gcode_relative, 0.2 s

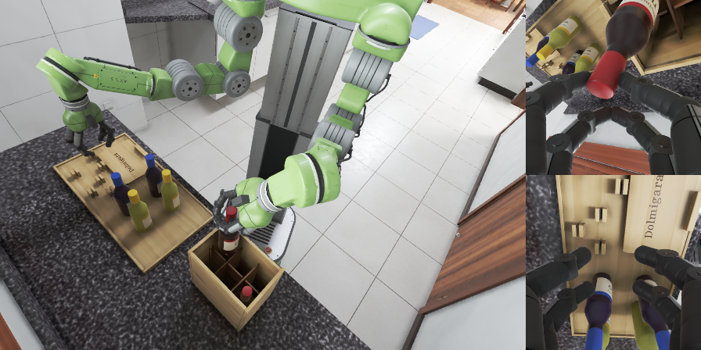R 463 -479 204, 0 0 -100, -96 28 0, 38, tips 19 -27 146, 18 27 147, -18 27 147, -18 -27 147. L 598 5 342, -1 -53 -85, 80 50 -33, 20, tips 19 10 146, 18 -26 146, -18 -6 146, -18 3 146. Base. Camera 890 113 874, -63 -11 -77, -34 93 15

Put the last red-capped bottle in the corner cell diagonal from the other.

T1 G91 G1 X0.0 Y0.0 Z0.0 A0.0 B0.0 C0.0 S37.9
T2 G91 G1 X0.4 Y-0.1 Z-30.3 A0.0 B0.0 C0.0 S4.6
